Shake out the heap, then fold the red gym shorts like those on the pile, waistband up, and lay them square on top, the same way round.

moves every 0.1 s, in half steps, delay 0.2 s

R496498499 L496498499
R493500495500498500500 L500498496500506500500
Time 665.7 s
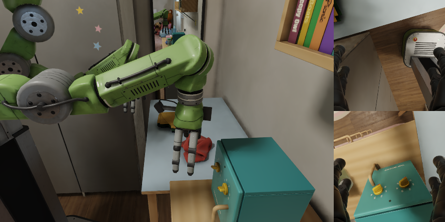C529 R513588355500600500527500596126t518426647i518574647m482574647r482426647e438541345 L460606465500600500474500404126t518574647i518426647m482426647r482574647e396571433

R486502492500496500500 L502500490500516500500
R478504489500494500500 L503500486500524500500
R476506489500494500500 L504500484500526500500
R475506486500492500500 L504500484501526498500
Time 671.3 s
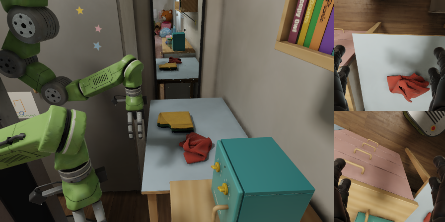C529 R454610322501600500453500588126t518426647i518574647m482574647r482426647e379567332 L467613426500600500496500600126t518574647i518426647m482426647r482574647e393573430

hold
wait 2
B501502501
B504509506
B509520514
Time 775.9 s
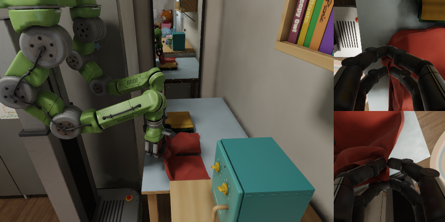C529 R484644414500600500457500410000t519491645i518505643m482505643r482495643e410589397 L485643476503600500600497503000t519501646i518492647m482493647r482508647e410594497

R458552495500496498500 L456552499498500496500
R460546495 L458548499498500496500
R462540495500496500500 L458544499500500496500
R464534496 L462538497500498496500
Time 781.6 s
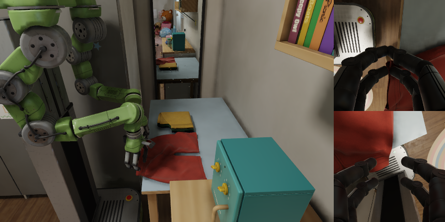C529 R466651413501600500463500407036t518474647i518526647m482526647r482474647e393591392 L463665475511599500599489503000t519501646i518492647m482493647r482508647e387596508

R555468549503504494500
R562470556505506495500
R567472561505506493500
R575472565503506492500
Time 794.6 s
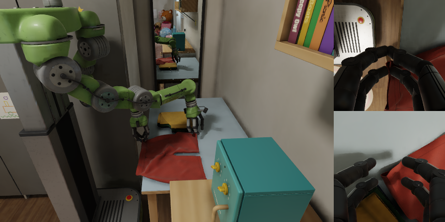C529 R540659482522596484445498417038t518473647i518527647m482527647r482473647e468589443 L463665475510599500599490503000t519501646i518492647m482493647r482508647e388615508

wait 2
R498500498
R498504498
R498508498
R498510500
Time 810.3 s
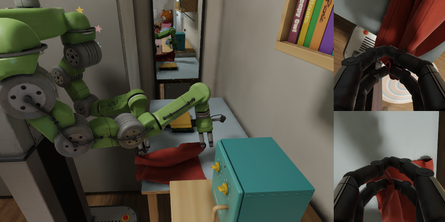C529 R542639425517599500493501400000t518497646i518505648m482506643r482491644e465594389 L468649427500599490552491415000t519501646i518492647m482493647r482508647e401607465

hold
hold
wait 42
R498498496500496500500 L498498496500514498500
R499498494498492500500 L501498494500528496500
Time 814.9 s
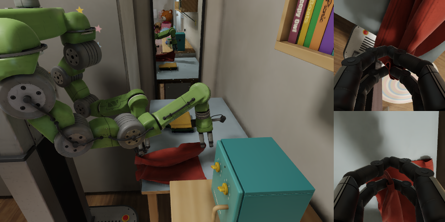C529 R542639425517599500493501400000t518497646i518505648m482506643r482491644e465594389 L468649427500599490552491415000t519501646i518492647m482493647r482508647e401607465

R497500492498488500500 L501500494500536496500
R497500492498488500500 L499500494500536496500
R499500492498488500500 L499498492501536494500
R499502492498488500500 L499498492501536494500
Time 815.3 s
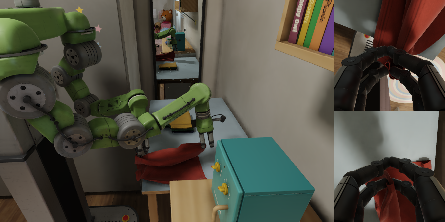C529 R542639424517599500500500400000t518497646i518505648m482506643r482491644e465594388 L468649426500599490535490407000t519501646i518492647m482493647r482508647e401606465

R497502490498488500500 L499500492501536494500
R497502490498488500500 L497500492500534496500
R499502490498488500500r500540470 L499500492503534494500
R499502490498488500500 L499500492503536494500
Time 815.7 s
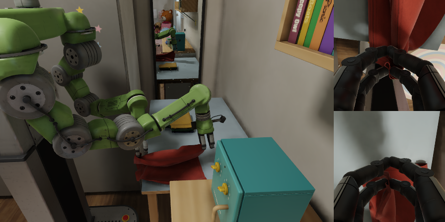C529 R542640423517599500508499400000t518497646i518505648m482504643r482491645e464594387 L469649424502599490510490401000t519501646i518492647m482493647r482508647e401605465

R497504488498488500500 L497500492501536494500
R497504488498488500500 L495500491500534496500
R497506488498488500500 L495500491501534494500
R499504488498486500500 L497500492503534494500
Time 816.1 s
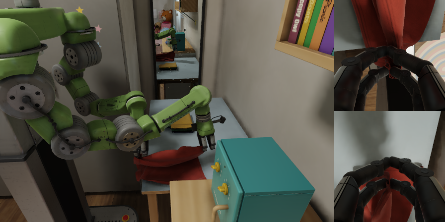C529 R542641421517599500517497401000t518497646i518505648m482504643r482491645e464595386 L469649423503600491485491401000t519501646i518492647m482493647r482508647e401605465

R497504488498486500500 L497502492503534494500e502508500
R497504488498488500500e498504496 L495502491503534494500e502510500
R497508488498488500500 L495502489501534494500
R497506488498486500500 L495500489501532494500
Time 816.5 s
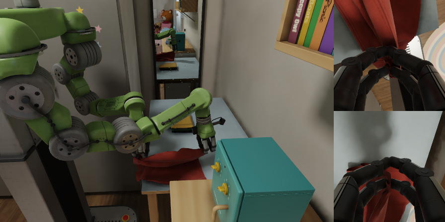C529 R542642418517599500526496404000t518497646i518505648m482505643r482491644e463596385 L468650422505600491462494408000t519501646i518492647m482493647r482508647e401606466

R498508486498486500500 L495502491502532496500
R498506486498488498500 L495502491503532494500
R498508486498488500500 L495504491503530494500
R497508488498488500500 L493504491503530494500
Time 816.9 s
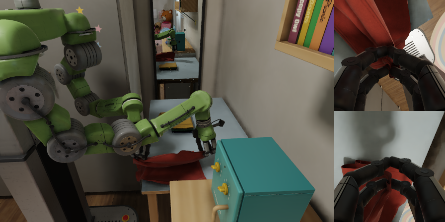C529 R542644416517599500535494406000t518497646i518505648m482505643r482491645e462597383 L468650420506599492441497419000t519501646i518492647m482493647r482508647e401605467

R497508488498488500500 L495504493503530494500
R498510486498488500500 L493504491503528494500
R498512486498486500500 L493506491503528494500
R498512486498486500500 L493506489502528496500
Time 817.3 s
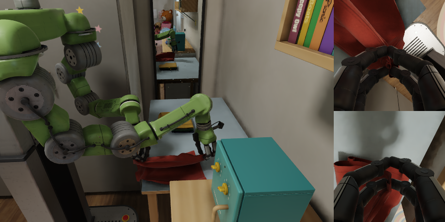C529 R541646413517599501543493410000t518497646i518505648m482505643r482491645e461598382 L467651418509599492425501433000t519501646i518492647m482493647r482508647e401605468

R498514486498488500500 L495510489503528494500
R496518483498488500500 L495512487503526494500
R496522483498488500500 L493514487503524494500
R496522483498488498500 L494514485503524494500
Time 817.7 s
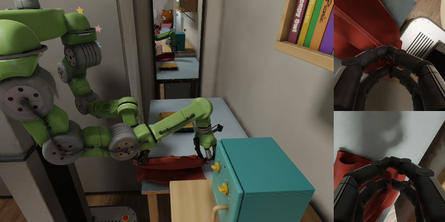C529 R541649411517599501551492414000t518497646i518505648m482505643r482491644e460599380 L466653416511599492414506449000t519501646i518492647m482493647r482508647e401605469

R498522484498488498500 L494516485503524494500
R498524484498488500500 L494518483503522494500
R496526483498490500500 L496518483503522494500
R496526483498488500500 L496518483503522492500
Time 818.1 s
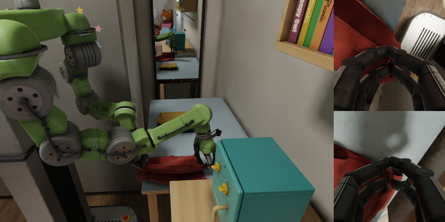C529 R541653407518598501558490419000t518497646i518505648m482505643r482491644e459602378 L466656413513599492407510465000t519501646i518492647m482493647r482508647e401606469

R496526483498488500500 L496518485503520492500
R498524486498490500500 L494518485503518494500
R497516490498494500500 L495510491500512496500
hold
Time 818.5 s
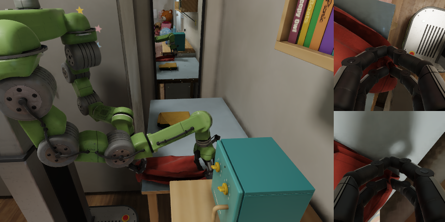C529 R541659404517598501564489424000t518497646i518505648m482505643r482491644e458604377 L465660410517598492403515479000t519501646i518492647m482493647r482508647e402608470

L498500500
hold
hold
hold
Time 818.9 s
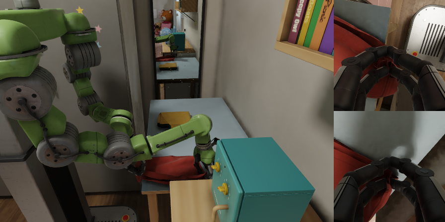C529 R541661403517598500565489425000t518497646i518505648m482505643r482491644e457604376 L465661409518598491403516483000t519501646i518492647m482493647r482508647e401608471

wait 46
R498500500 L496500498500498496500
R500502498 L494500497501494492500
R500504498 L491502495499492490500
R500504498 L489504495499492488500
R500504498 L489506495498492486500
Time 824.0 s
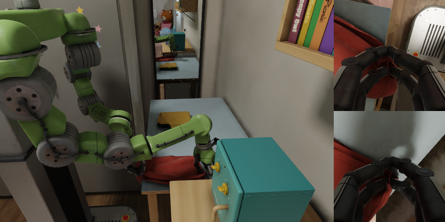C529 R541661403517598500565489425000t518497646i518505648m482505643r482491644e458604376 L464661409521597492404519480000t519501646i518492647m482493647r482508647e401608472

R500502496 L491504495498492486500
R500502496 L491502495497492488500
R500502498i500451458m500464473 L491502495499494490500i500547461m500547461r500453462
Rt500523484i500462471m500473482r500531480 L494502497499496494500t500477484i500537474m500537474r500463474
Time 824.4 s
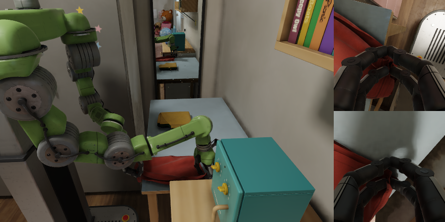C529 R541662403517598500565489425000t518497646i518505648m482505643r482491644e458604376 L463662408531595492408528474000t519501646i518492647m482493647r482508647e401609476

Rt500504495i500487490m500493497r500512495 Lt500497495i500514491m500513491r500486491
Rt500490500i500507498m500508503r500496502 Lt500512500i500495499m500494499r500505499
Rt500490501i500510500m500511504r500494502 Lt500512500i500492499m500492499r500507499
Ri500510501m500511504r500493502 Li500492501m500491500r500508500
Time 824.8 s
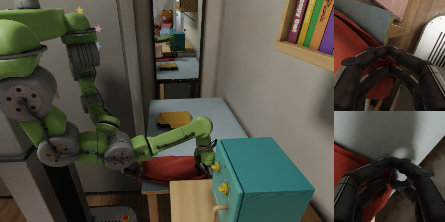C529 R541662403517598500565489425000t518494646i518505647m482506644r482490645e458604376 L462663407535594492409531471000t519504646i518494646m482492647r482508647e401609478

Rm500506502r500495501 Lm500494501
Rt500499500m500501500r500499500 Lm500498501r500502501
Rt500498500i500503500m500501499r500499500 Lt500503500i500496500m500497500r500503500
Rt500497500i500503500m500502500r500498500 Lm500498500r500502500
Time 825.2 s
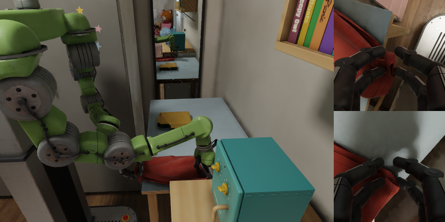C529 R541662403517598500565489425014t518485647i518515647m482516647r482484647e458604376 L462663407534594492409531472013t519515646i518486646m482484647r482516646e401609478

Rm500502500
hold
Rt500498500i500502500m500502500r500498500 Lt500503500i500496500m500497500r500503500
Rt500498500i500503500m500503500r500497500
Ri500502500m500502500 Lt500503500m500497500
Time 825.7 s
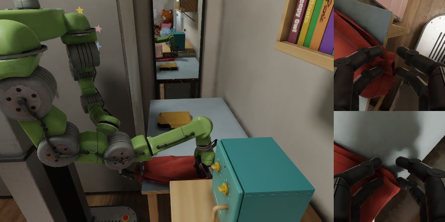C529 R541662403517598500565489425020t518482647i518518647m482518647r482482647e458604376 L462663407534594492409531472020t519518646i518482646m482482646r482518646e401609478

hold
Rt500498500i500501500m500501500r500498500 Lt500503500i500498500m500497500r500503500
Li500498500
Rt500499500 L496498500
R500492498 L490498499
R500486498 L482498500
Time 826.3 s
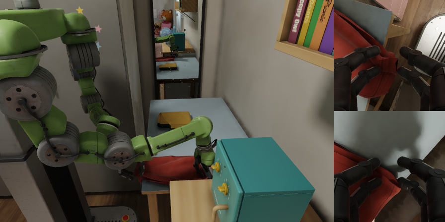C529 R541662403517598500565489425025t518479647i518520647m482520647r482479647e458604376 L462663407534594492409531472029t519523646i518478646m482477647r482523646e401609478

R500480498 L480496500
R500476500 L482494500
R500474500 L486492498
R498472498 L492490499
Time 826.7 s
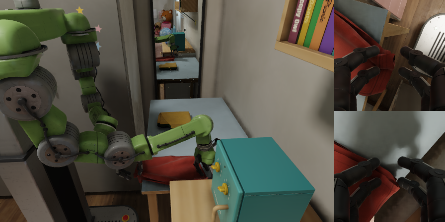C529 R542660402518598500565489425025t518479647i518520647m482520647r482479647e458603376 L459662408534594493409531472030t519523646i518477646m482477647r482523646e401609480

R496468498500502500500 L496482500500498502500
R496462496502504500500 L500472502498494504500
R495456495502506500500 L504462502497488506500
R495452493502510500500 L507456505495484509500
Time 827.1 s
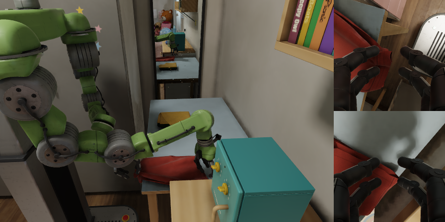C529 R542654402518598500565489425025t518479647i518520647m482520647r482479647e458602376 L458659408534594492409530471030t519523646i518477646m482477647r482523646e401608480

R495458495502512500500 L509456507495482509500
R495468493502514500500 L509462509495480509500
R493478495502514502500 L511472509495478509500
R493484493502512502500 L513482512493478507500
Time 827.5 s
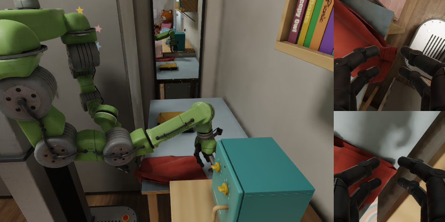C529 R541645401518598501559490420025t518479647i518520647m482520647r482479647e458599376 L460651409529595492412524460030t519523646i518477646m482477647r482523646e400606477

R491488493502514500500 L514486514495478507500
R491488493502516500500t500498500i500502500m500502500r500498500 L516486514495476507500t500503500i500496500m500497500r500503500
R491488493502516500500t500493500i500508500m500508500r500493500 L520486515495472507500t500509500i500491500m500491500r500509500
R491490493502516502500t500487500i500513500m500513500r500488500 L520488518495472507500t500509500i500490500m500491500r500509500
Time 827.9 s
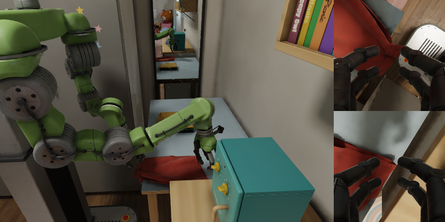C529 R539642400517598501551492414026t518479647i518521647m482521647r482479647e457599375 L463647412524597492418516445030t519523646i518477646m482477647r482523646e400605473

R489492493504518502500t500486500i500515500m500515500r500485500 L524490521495470507500i500493500m500493500r500507500
R489492493504518502500 L526490521493468507500
R487492492504518502500 L525490523495468509500
R487492492502518502500t500498500 L525490525495468509500
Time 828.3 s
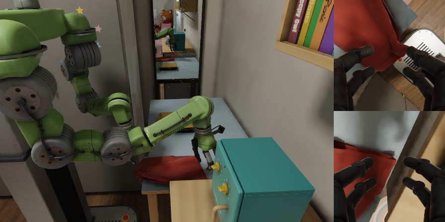C529 R538640399516599501540494409053t518465647i518534647m482534647r482466647e457599375 L467645416520598493431509429049t519532646i518468647m482468647r482532646e400605470

R485492492502520502500 L527490525495466507500
R485494492502520502500 L529492526497464508500
R485494492504522502500 L529494526497464508500
R485496492504522502500 L529494526497464508500
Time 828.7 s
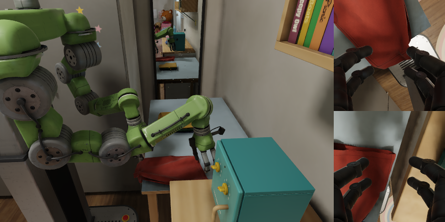C529 R535639397515599500528496404059t518462647i518537647m482537647r482462647e455599374 L473643421516598493449502414050t519533646i518467646m482467647r482533646e403604465

R485496492504522504500 L529492528497464506500
R485494494502520504500 L527494529497464506500
R483496494502522502500 L527494527497464506500
R483496494502522502500 L527494527497464506500
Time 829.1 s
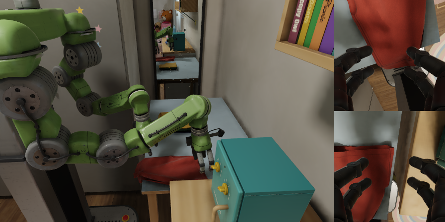C529 R532638395513599501513499401059t518462647i518537647m482537647r482462647e454599373 L479642426512599494473497404050t519533646i518467646m482467647r482533646e406604462

R483498494502522502500 L525496525499464506500
R483496494504522502500 L523496525499464506500
R483500494504522502500 L521496525500466504500
R483498494502520502500 L519494524500466504500
